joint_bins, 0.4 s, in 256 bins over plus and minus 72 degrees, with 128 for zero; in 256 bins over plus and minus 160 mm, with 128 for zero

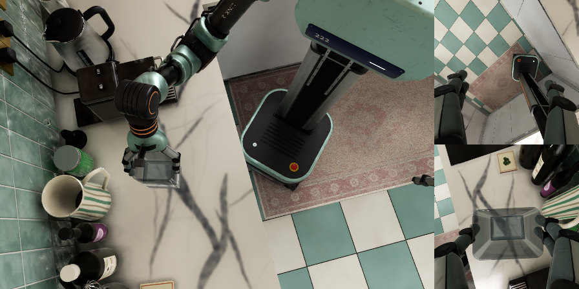R joints 28 21 108 36 -109 75, 572 -277 1159, 38 22 -90, 48 -88 0, 94, tips 0 -55 146, 12 56 147, -12 56 147. L joints 13 121 139 -60 77 -48, 315 325 1294, 0 0 -100, 0 -100 0, 126, tips 0 75 145, 12 -74 147, -12 -74 147. Torso joints 871. Camera 612 -61 1996, -20 -13 -97, -51 86 -1

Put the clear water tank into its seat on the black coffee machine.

129 157 133 146 131 160 160 128 128 128 128 128 128 128 128 128 128 128 128 128 128 128 255 128 128 128 128 128 128 128 128 128 128
